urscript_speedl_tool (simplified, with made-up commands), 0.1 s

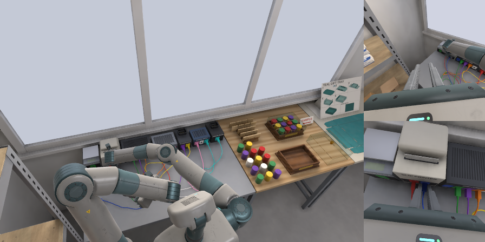R -396 1301 892, -15 88 45, 95 0 30, 17. L -210 945 510, -75 58 33, 40 0 92, 30. Base. Camera 1348, 2 71 71, 100 -3 0

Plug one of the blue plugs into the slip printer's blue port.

right: speedl(in_tool([0.000, 0.000, 0.000, 0.00, 0.00, 0.00]), a=5)
right: rq_move(192)
left: speedl(in_tool([0.000, 0.000, 0.000, 0.00, 0.00, 0.00]), a=5)
left: rq_move(196)
set_base([0.000, 0.000, 0.00])
